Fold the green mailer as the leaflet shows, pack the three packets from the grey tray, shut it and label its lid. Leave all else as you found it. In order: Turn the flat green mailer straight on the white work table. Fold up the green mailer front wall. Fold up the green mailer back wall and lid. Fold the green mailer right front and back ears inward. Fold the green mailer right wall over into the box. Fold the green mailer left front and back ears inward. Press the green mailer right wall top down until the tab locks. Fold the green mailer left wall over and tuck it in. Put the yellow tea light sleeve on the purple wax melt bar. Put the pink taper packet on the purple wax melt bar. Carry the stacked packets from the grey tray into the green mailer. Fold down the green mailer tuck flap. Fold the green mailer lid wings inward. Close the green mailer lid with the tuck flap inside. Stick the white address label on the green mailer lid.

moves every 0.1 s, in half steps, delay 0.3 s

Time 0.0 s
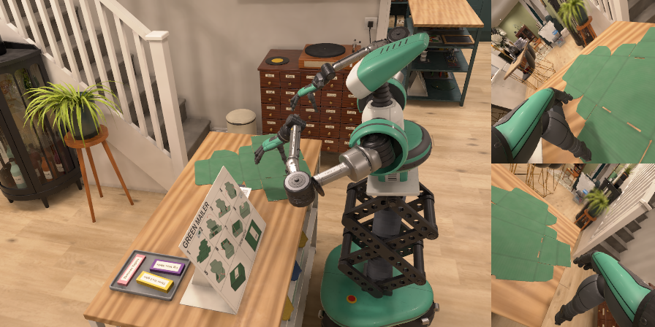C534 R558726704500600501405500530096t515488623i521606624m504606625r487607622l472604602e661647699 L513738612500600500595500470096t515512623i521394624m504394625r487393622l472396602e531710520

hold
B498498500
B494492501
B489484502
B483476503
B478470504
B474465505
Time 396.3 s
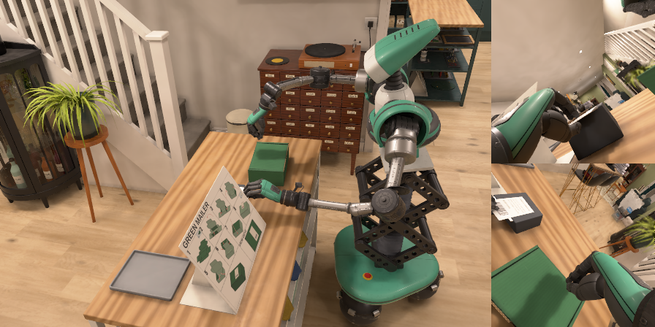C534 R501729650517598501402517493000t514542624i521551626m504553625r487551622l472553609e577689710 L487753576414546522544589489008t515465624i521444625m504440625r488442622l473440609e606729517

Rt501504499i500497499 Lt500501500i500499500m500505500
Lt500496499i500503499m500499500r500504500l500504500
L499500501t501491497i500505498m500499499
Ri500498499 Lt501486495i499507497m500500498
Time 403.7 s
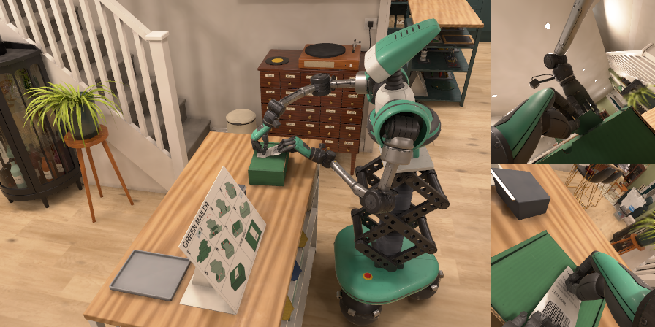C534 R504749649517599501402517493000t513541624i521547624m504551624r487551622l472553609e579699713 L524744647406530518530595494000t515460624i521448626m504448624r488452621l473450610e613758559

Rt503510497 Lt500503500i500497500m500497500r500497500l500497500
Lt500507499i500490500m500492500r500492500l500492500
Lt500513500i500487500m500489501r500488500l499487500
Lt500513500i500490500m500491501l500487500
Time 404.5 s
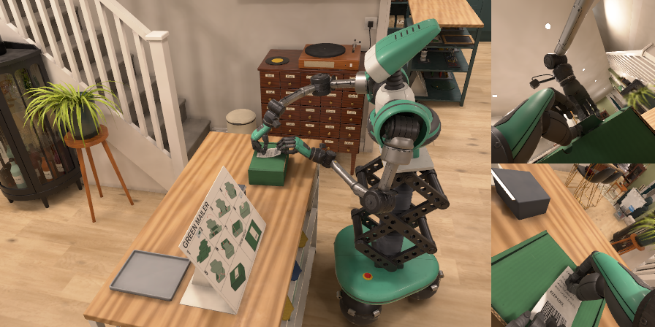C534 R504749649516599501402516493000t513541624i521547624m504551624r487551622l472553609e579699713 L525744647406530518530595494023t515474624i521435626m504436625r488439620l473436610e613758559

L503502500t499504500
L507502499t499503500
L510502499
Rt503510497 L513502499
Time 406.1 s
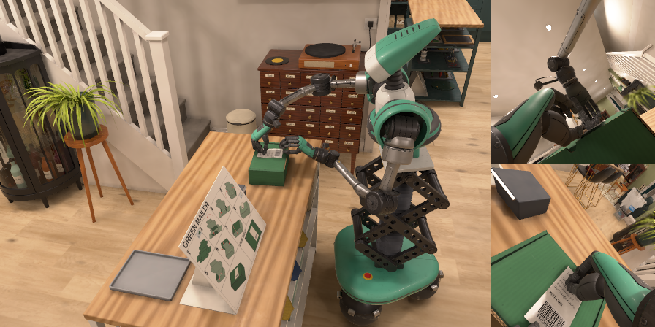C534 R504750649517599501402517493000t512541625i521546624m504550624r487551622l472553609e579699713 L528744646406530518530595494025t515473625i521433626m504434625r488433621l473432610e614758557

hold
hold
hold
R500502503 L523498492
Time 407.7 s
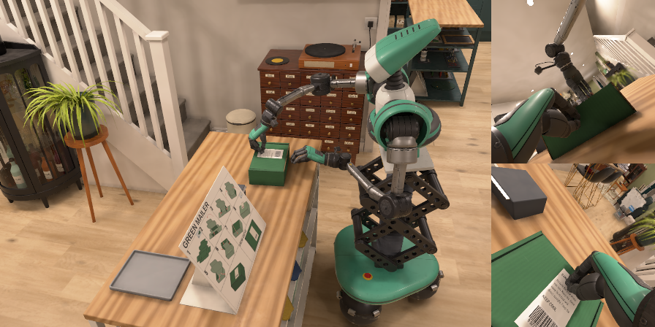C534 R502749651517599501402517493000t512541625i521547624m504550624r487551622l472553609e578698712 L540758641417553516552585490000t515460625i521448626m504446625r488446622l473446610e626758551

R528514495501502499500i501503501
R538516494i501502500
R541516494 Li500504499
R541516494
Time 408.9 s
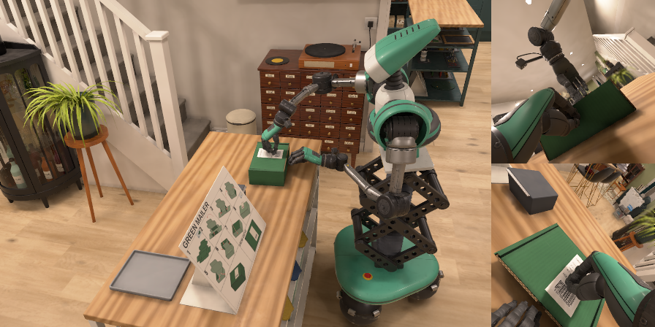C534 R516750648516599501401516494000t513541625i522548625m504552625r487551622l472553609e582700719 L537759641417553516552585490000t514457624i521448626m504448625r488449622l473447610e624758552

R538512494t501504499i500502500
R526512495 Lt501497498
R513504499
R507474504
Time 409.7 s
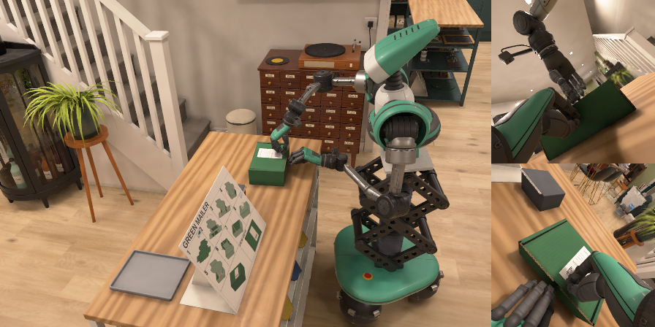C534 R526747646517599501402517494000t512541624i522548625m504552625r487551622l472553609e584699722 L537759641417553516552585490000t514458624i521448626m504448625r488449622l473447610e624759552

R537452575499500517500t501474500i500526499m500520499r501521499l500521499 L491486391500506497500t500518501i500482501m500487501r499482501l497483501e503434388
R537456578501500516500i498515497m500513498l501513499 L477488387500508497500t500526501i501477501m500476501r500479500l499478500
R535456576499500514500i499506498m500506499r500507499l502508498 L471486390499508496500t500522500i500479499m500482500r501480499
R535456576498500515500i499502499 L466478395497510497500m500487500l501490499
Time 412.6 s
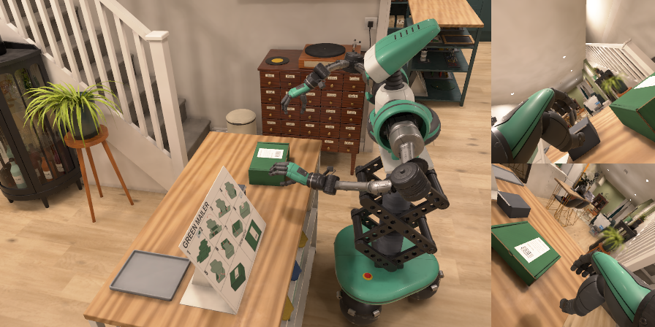C534 R543718685486599500401486494060t515509624i521584626m504584625r487585622l473587609e626689754 L518740584426557536551582475050t514486624i521421625m504421626r488420622l472418609e614695502

done
